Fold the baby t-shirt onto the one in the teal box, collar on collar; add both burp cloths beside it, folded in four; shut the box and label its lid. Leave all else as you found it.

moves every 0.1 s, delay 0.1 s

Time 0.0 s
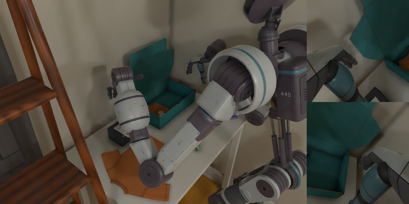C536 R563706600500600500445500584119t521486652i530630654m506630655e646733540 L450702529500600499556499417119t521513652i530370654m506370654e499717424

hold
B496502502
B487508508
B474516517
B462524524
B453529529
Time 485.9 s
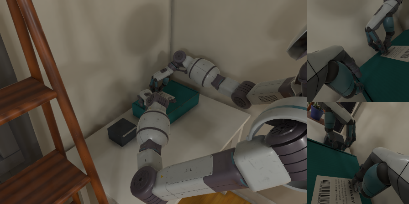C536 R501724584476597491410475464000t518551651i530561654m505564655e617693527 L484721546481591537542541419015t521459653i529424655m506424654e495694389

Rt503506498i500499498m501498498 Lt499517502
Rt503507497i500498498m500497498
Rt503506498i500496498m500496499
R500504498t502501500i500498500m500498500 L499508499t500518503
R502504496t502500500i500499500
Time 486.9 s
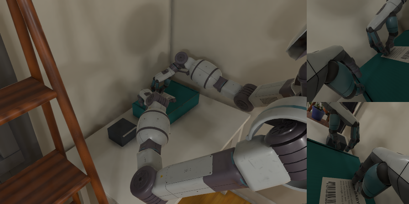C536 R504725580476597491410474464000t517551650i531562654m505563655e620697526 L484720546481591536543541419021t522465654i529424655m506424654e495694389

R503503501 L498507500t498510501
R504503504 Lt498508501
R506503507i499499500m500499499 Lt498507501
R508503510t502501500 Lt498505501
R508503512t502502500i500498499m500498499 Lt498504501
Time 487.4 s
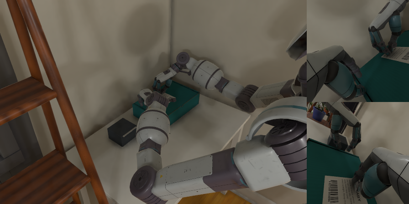C536 R507725581476597491410474464000t519552650i531563655m505563655e623697526 L484720546482591536543541419022t522466654i529424655m506424654e494694389

R508503512t502503500m501498499 Lt497503501
R508503512t502503499i500497498m501497498 Lt497502501
R508503511t502503498i499496498 Lt497501500
R508503511t501501499i499498499 Lt497501500
R506502508t501496502i500501501m500499500 Lt497500500
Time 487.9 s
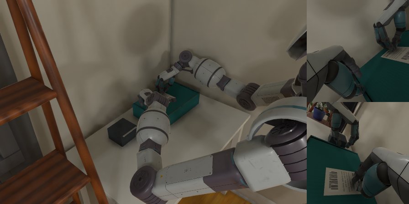C536 R511725586476597490410474464000t519553650i532563654m506563654e624696528 L485720546482591536543540419021t522465654i529424655m506424654e494694389

R504502505t501496502 Lt498500500
R504503501t501500500i500498499m500498499 Lt498499500
R505503497t502508497i499492497m500495498
R508503494t502509496i499492496m500495497 Lt498500500
R509503492t502506498i499495498m500496498 Lt498500500
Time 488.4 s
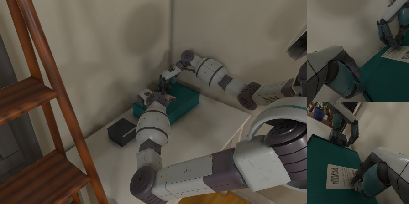C536 R514725587476597491410474464000t519553650i532563654m506563654e626696528 L484720546482592536543540419017t521461654i529424655m506424654e495694389

R508503494m501497498
R505503496t503512496i499491496m501495497 Lt498501500
R501503497t503513496i498490495
R498502497t504514496i498489495
R496502496t504514495 Lt498501500
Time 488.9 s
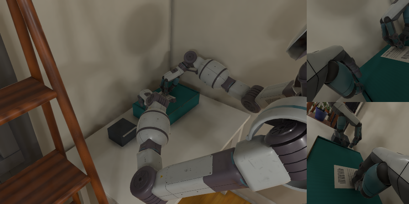C536 R517725584476597491410474464000t519554650i531562654m506563654e631699527 L484720546481591536543540419016t521460653i529424655m506424654e495694389

R495503495t504515495i498488495m500493497
R494502493t504515494i498487494 Lt499502500
R493502492
R492503491t505516494i498486494 Lt499502500
R492502490
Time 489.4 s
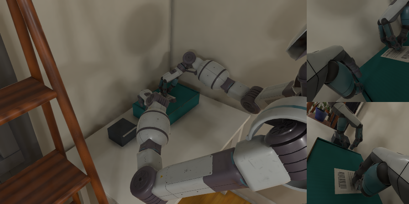C536 R515725581476597491410474464000t519555650i532562654m505563654e630700526 L484721546481591536543540419016t521460653i529424655m506424654e495694389

R491502489
R490502489 Lt499502500
R491502490
R493502493
hold
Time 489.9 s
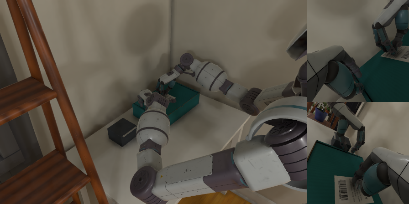C536 R510725576476597491410474464000t519556650i532563654m505563654e628702524 L484721546481591536543540419016t521460652i529424655m506424654e495694389

R498502499 Lt499503501
hold
hold
R502503498 Lt500502501
R504503496
R507503494
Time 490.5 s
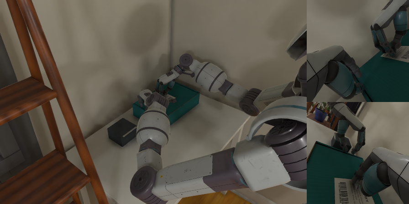C536 R510725575476597491410474464000t519556650i532563654m505563654e628702523 L484721546481591536543541419016t521460653i529424655m506424654e495694389

R508503493t505515494
R508503494 Lt499503501
R506503496
R504503498
R503502501
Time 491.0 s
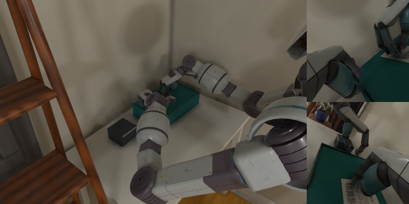C536 R513725572476597491410474464000t519556650i532563654m505563654e632705522 L484721546481591536543541419015t521459653i529424655m506424654e495694389

R504502504 Lt499504501
R506502507
R507502509
R508502511
R509502512
